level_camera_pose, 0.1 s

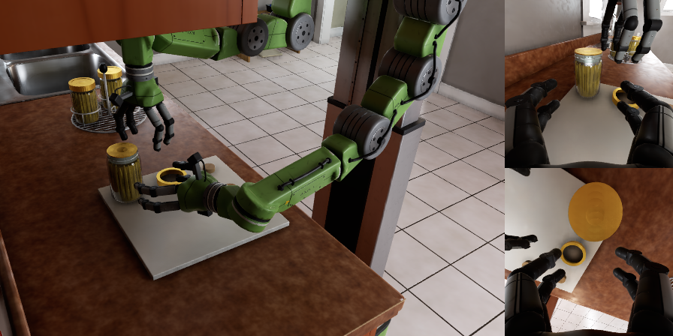R -231 516 942, -1 100 -1, -89 0 46, 79, tips 19 -48 147, 18 47 147, -18 47 147, -18 -48 147. L -174 559 817, -79 21 58, 59 0 80, 94, tips 18 55 146, 18 -55 147, -18 -55 147, -18 55 147. Base. Camera 1555, 2 53 85, 100 -4 0
R442629485499600499411500546079t500500500i500500500m500500500r500500500 L456640454421521558559500580094t500500500i500500500m500500500r500500500 B500500500

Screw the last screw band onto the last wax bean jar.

R451641488500600500407500536079i500501500r500499500 L456640454421521558559500581094t500500501r500500501
